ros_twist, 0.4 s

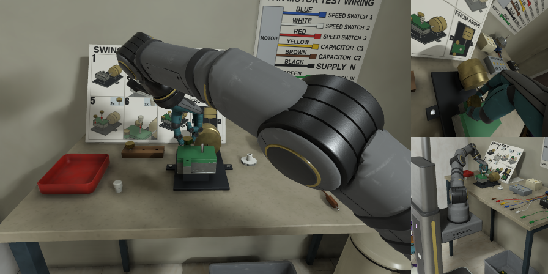R 467 318 939, 0 0 -100, 54 -84 0, 11, tips 12 22 104, 13 54 105, 5 36 59. Base. Camera -33 319 1179, 90 -8 -42, -7 -100 4

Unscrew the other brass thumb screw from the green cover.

twist: {linear: {x: 0.000, y: 0.000, z: 0.000}, angular: {x: 0.00, y: 0.00, z: 2.01}}
gripper: {position: 0.000}
thumb: {thumb_x: 0.000, thumb_y: 0.000, thumb_z: 0.000}
index: {index_x: 0.000, index_y: 0.000, index_z: 0.000}
middle: {middle_x: 0.000, middle_y: 0.001, middle_z: -0.011}
cmd_vel: {linear: {x: 0.000, y: 0.000}, angular: {z: 0.000}}
